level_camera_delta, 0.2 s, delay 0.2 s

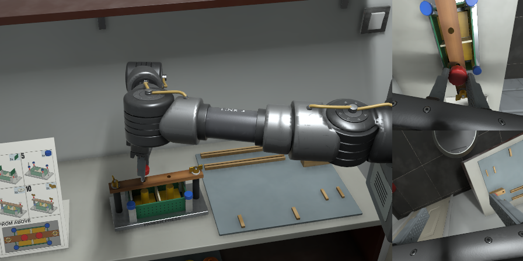R 604 615 1085, 0 100 0, -100 0 1, 110. L -151 902 1072, -10 99 2, -15 0 -99, 31. Base. Camera 1066, 0 59 81, 100 1 0

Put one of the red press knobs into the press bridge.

R500500501 L499502503500500499469 B500500500
